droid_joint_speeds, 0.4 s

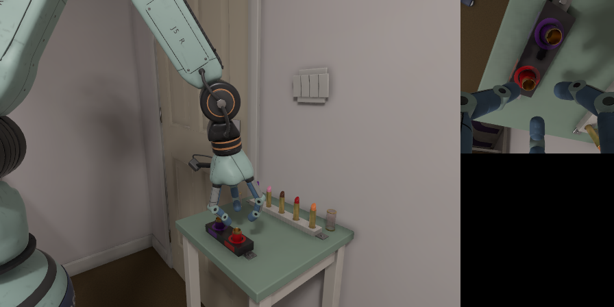R joints 11 13 127 14 22 -27, 397 -65 81, 18 3 -98, 98 6 19, 43, tips 0 -29 146, 26 15 146, -25 15 146. Torso joints 263. Camera 121 -504 344, 49 84 -24, 86 -51 -1

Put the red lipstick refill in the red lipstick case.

[-0.04, 0.17, -0.46, 0.12, 0.03, 1.14, 0.69, 0.000, 0.000, 0.000, 0.000, 0.000, 0.000, 0.000, 0.000, 0.000, 0.000]
